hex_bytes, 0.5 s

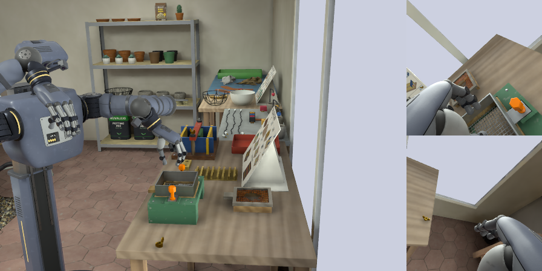R -414 309 1129, 0 100 0, 82 0 -58, 96, tips 15 -12 123, 21 106 124, 4 106 125, -13 107 122, -28 104 102. L -125 505 1359, 3 100 1, -98 2 20, 34, tips 15 -22 125, 24 -71 126, 6 -71 125, -10 -40 66, -21 -39 59. Base. Camera 704, -1 29 96, 100 2 0

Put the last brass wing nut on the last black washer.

800800800800800800000800800800800800800800800800800800800800800800D9776C9BA7D580B9ADA44800800800800800800800800800800800800800800800800800800
